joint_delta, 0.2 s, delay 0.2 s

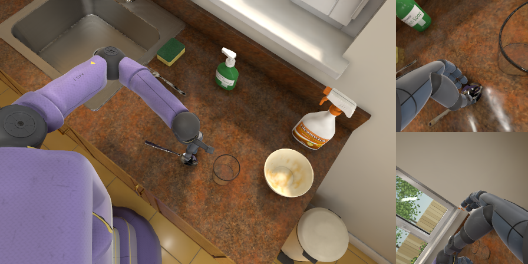R joints 37 23 -13 124 -110 51 -97, 477 -87 1245, -8 99 12, 100 8 -3, 83, tips 17 -11 104, 26 92 107, 7 92 107. L joints 64 54 -66 114 65 -99 114, 443 267 942, -24 -41 -88, -44 -76 47, 25, tips 17 -20 105, 26 -61 106, 7 -61 106. Torso joints 368. Camera 376 -36 1836, 10 38 -92, 99 -12 6

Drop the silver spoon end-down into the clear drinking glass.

R500500500499500500499500 L492499496495491510498495t500495500i500504500m500504500
